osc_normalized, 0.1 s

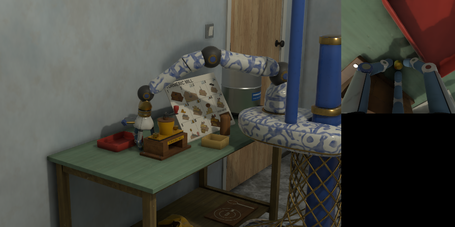R 536 413 17, 12 -2 -99, 36 -93 7, 28, tips 0 -22 146, 19 11 147, -19 11 146. Base. Camera -855 2074 750, 57 -78 -26, -80 -60 0

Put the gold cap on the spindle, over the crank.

[0.000, 0.000, 0.000, 0.000, 0.000, 0.000, 0.71, 0.000, 0.019, 0.000, -0.013, -0.006, 0.000, 0.013, -0.006, 0.000, 0.000, 0.000, 0.000]
